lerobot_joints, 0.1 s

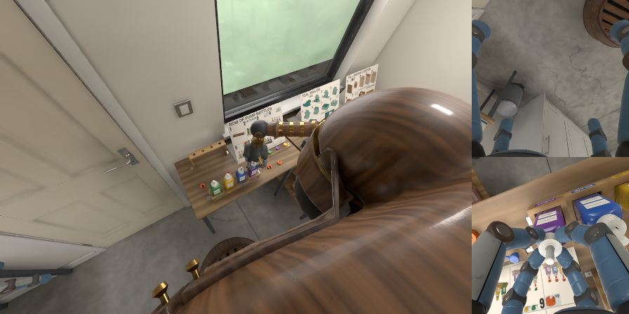R joints 89 73 -117 126 61 -79 23, 438 -409 950, -1 1 -100, 94 35 0, 27, tips 0 -24 178, 23 -1 179, 1 23 179, -24 0 178. L joints -75 -66 103 137 82 -115 117, 365 514 1194, 0 0 -100, 0 -100 0, 195, tips 0 110 179, 110 0 179, 0 -110 179, -110 0 179. Torso joints 499. Base. Head -35 55. Camera 92 -41 1732, 47 -33 -82, -57 -82 0
{"right_j1.pos": 89.2, "right_j2.pos": 73.4, "right_j3.pos": -117.3, "right_j4.pos": 126.0, "right_j5.pos": 60.6, "right_j6.pos": -79.2, "right_j7.pos": 23.0, "right_grip.pos": 14, "right_thumb_x.pos": 0.0, "right_thumb_y.pos": -23.5, "right_thumb_z.pos": 178.4, "right_index_x.pos": 23.2, "right_index_y.pos": -0.8, "right_index_z.pos": 178.7, "right_middle_x.pos": 0.7, "right_middle_y.pos": 23.3, "right_middle_z.pos": 179.1, "right_ring_x.pos": -23.6, "right_ring_y.pos": 0.3, "right_ring_z.pos": 178.4, "left_j1.pos": -74.8, "left_j2.pos": -66.3, "left_j3.pos": 102.6, "left_j4.pos": 136.9, "left_j5.pos": 81.9, "left_j6.pos": -115.4, "left_j7.pos": 117.3, "left_grip.pos": 100, "left_thumb_x.pos": 0.0, "left_thumb_y.pos": 109.8, "left_thumb_z.pos": 178.8, "left_index_x.pos": 109.8, "left_index_y.pos": 0.0, "left_index_z.pos": 178.8, "left_middle_x.pos": 0.0, "left_middle_y.pos": -109.8, "left_middle_z.pos": 178.8, "left_ring_x.pos": -109.8, "left_ring_y.pos": 0.0, "left_ring_z.pos": 178.8, "t1.pos": 498.8, "forward.pos": 0.0, "left.pos": 0.0, "turn_left.pos": 0.0, "pan.pos": -34.8, "tilt.pos": 55.2}

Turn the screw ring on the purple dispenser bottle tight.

{"right_j1.pos": 92.1, "right_j2.pos": 67.9, "right_j3.pos": -114.8, "right_j4.pos": 126.4, "right_j5.pos": 57.6, "right_j6.pos": -84.6, "right_j7.pos": 45.5, "right_grip.pos": 6, "right_thumb_x.pos": 0.0, "right_thumb_y.pos": -10.3, "right_thumb_z.pos": 171.7, "right_index_x.pos": 3.9, "right_index_y.pos": 0.2, "right_index_z.pos": 168.2, "right_middle_x.pos": -0.5, "right_middle_y.pos": 3.0, "right_middle_z.pos": 167.6, "right_ring_x.pos": -5.2, "right_ring_y.pos": -0.8, "right_ring_z.pos": 168.1, "left_j1.pos": -74.8, "left_j2.pos": -66.3, "left_j3.pos": 102.6, "left_j4.pos": 136.9, "left_j5.pos": 81.9, "left_j6.pos": -115.4, "left_j7.pos": 117.3, "left_grip.pos": 100, "left_thumb_x.pos": 0.0, "left_thumb_y.pos": 109.8, "left_thumb_z.pos": 178.8, "left_index_x.pos": 109.8, "left_index_y.pos": 0.0, "left_index_z.pos": 178.8, "left_middle_x.pos": 0.0, "left_middle_y.pos": -109.8, "left_middle_z.pos": 178.8, "left_ring_x.pos": -109.8, "left_ring_y.pos": 0.0, "left_ring_z.pos": 178.8, "t1.pos": 498.8, "forward.pos": 0.1, "left.pos": -0.1, "turn_left.pos": 0.0, "pan.pos": -34.8, "tilt.pos": 55.2}
